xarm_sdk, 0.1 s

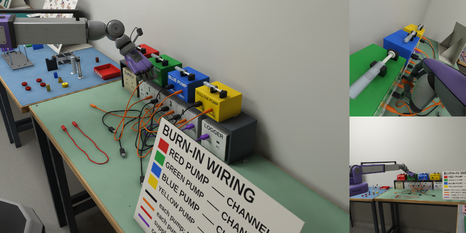R 863 -2 959, 28 20 -94, 45 -89 -6, 0, tips 18 37 104, 19 57 104, 7 32 70, -8 29 64, -17 31 56. Base. Camera 730 -1240 1530, 15 85 -51, 98 -18 -1
arm.set_servo_cartesian([862.7, -2.3, 958.9, -176.5, -20.2, 25.5])
arm.set_gripper_position(0)
arm.move_thumb(18.3, 36.9, 103.9)
arm.move_index(19.2, 57.5, 103.6)
arm.move_middle(6.7, 32.1, 69.8)
arm.move_ring(-8.0, 28.8, 63.9)
arm.move_little(-17.1, 31.3, 56.3)
base.move(0.0, 0.0, 0.0)

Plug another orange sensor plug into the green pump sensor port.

arm.set_servo_cartesian([863.8, -1.6, 958.7, -176.5, -20.1, 25.5])
arm.move_thumb(19.2, 46.9, 98.4)
arm.move_index(20.6, 47.4, 97.6)
arm.move_middle(6.7, 32.1, 69.9)
arm.move_ring(-8.1, 28.5, 62.8)
arm.move_little(-16.5, 31.4, 57.4)
base.move(0.1, 0.0, 0.0)
